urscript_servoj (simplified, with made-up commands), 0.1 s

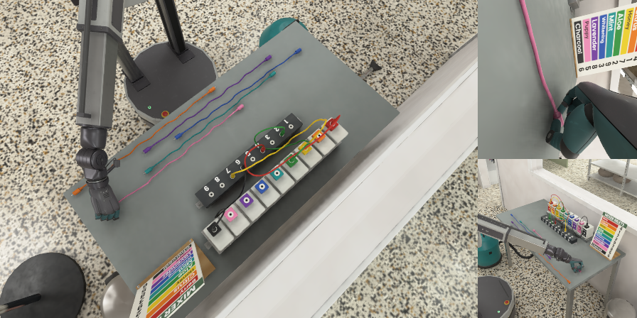R joints 43 71 258 18 -20 -75, 679 -586 1, 5 -64 -77, 100 8 0, 0, tips 18 34 103, 19 60 104, 7 35 85, -8 31 77, -18 32 69. Torso joints 662. Base. Camera 1008 -258 948, -20 18 -96, 61 79 2
servoj([0.7540, 1.2422, 0.258, 0.3070, -0.3467, -1.3150])
rq_move(255)
set_thumb([0.018, 0.034, 0.103])
set_index([0.019, 0.060, 0.104])
set_middle([0.007, 0.035, 0.085])
set_ring([-0.008, 0.031, 0.077])
set_little([-0.018, 0.032, 0.069])
set_torso([0.662])
set_base([0.000, 0.000, 0.0000])

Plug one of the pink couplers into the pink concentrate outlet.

servoj([0.7541, 1.2416, 0.258, 0.3062, -0.3465, -1.3156])
rq_move(254)
set_thumb([0.020, 0.048, 0.095])
set_index([0.022, 0.047, 0.095])
set_middle([0.007, 0.033, 0.081])
set_ring([-0.008, 0.030, 0.073])
set_little([-0.016, 0.031, 0.065])
set_base([0.000, 0.000, 0.0001])
